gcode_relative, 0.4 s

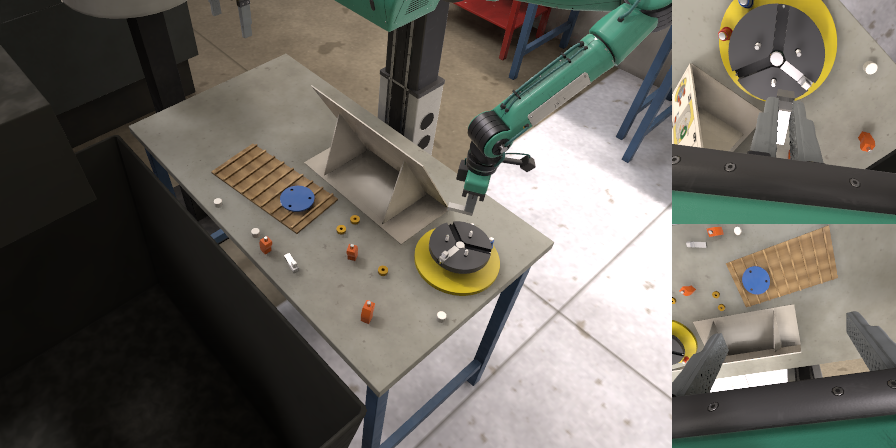R 501 5 1400, 0 0 -100, 0 -100 0, 110. L 263 552 1093, 0 -1 -100, 87 50 -1, 11. Base. Camera 1043 1001 2023, -42 -50 -76, -76 65 -1

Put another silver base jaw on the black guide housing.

T1 G91 G1 X0.2 Y-0.2 Z-0.1
T2 G91 G1 X-36.7 Y37.6 Z-63.2 A0.5 B0.0 C1.0 S0.2
